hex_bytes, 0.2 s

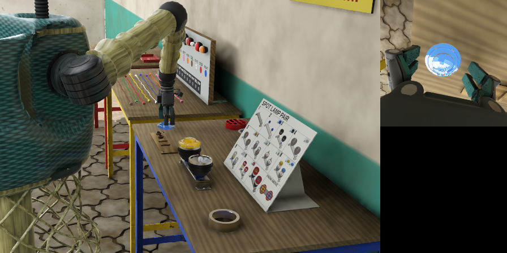R -92 716 2282, 0 100 0, 26 0 -97, 102. Base. Camera 751, 1 31 95, 100 -3 0

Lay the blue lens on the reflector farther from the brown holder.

7FB7F68A280080080016E800800800
